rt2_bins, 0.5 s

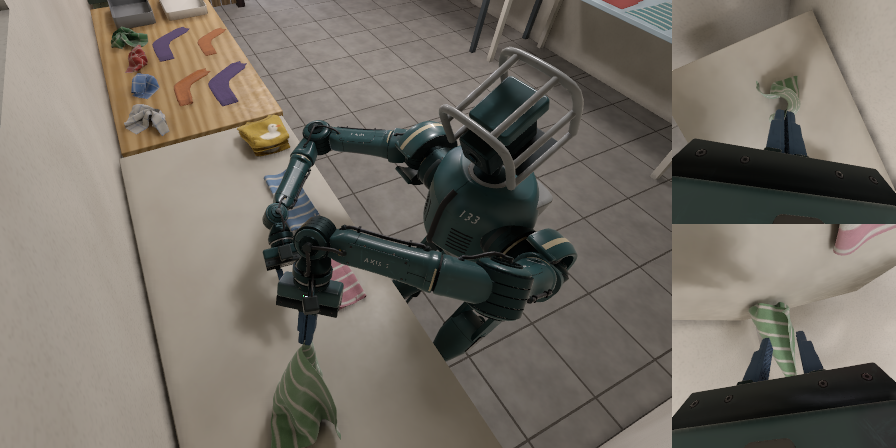R 518 -55 978, 13 92 -36, -99 14 1, 34. L 566 150 1162, 28 35 -90, 78 -63 0, 2. Base. Camera 663 458 1879, -29 -57 -77, -90 44 1

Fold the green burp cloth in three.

0 131 134 121 132 127 122 176 120 104 142 132 125 141 255 128 128 128
